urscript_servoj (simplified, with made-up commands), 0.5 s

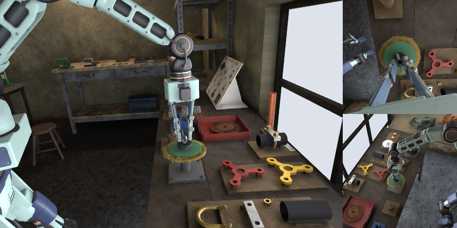R joints 27 44 16 82 -13 56 92, 584 -162 147, 0 1 -100, 99 -17 0, 22. Torso joints 389. Base. Camera 304 -790 471, 34 88 -34, 92 -38 -7
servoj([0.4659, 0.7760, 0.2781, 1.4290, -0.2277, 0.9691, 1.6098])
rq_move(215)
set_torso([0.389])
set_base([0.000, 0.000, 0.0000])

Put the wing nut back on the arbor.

servoj([0.3200, 0.7536, 0.0554, 1.4375, -0.0461, 0.9493, 2.4760])
rq_move(192)
set_base([0.000, 0.000, 0.0002])
